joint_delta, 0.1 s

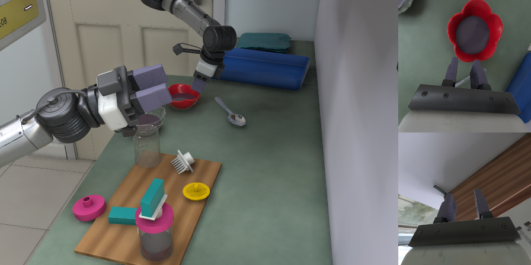R joints 10 51 -8 119 -19 -13 89, 554 -348 365, 92 27 29, -35 89 28, 40. L joints 67 33 -85 81 83 -101 46, 513 218 97, -37 14 -92, 8 99 12, 28. Torso joints 391. Base. Camera 745 -1005 690, -16 84 -53, 98 18 -1

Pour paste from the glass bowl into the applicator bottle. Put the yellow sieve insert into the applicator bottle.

R521477471481378607391500 L517510458602438480367500 B500500500
